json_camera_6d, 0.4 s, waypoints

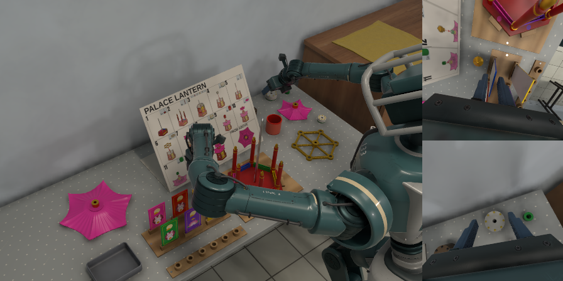R 250 -210 1897, -30 25 92, 88 -31 37, 66. L -28 136 1430, -1 73 68, 58 56 -59, 22. Base. Camera 1175, 2 -73 -68
{"right": {"position": [0.250, -0.210, 1.897], "rotation": [-0.379, -0.917, 0.121, 0.876, -0.314, 0.368], "gripper": 0.066}, "left": {"position": [-0.028, 0.136, 1.430], "rotation": [0.812, -0.391, 0.433, 0.583, 0.557, -0.591], "gripper": 0.022}, "base": [0.000, 0.000, 0.000]}

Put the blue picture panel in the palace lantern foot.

{"right": {"position": [0.250, -0.210, 1.897], "rotation": [-0.379, -0.917, 0.121, 0.876, -0.314, 0.368], "gripper": 0.066}, "left": {"position": [-0.028, 0.135, 1.430], "rotation": [0.812, -0.391, 0.433, 0.583, 0.557, -0.591], "gripper": 0.000}, "base": [0.000, 0.000, 0.000]}
